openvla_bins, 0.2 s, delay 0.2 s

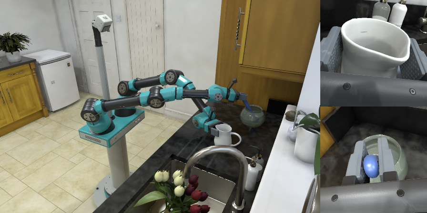R 536 -62 1484, 98 17 0, -7 40 -91, 15. L 350 135 1301, 52 24 -82, -85 26 -46, 79. Camera 1748, -3 -89 -46

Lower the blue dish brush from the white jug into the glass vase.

128 128 128 128 128 128 136 128 128 128 128 128 128 254
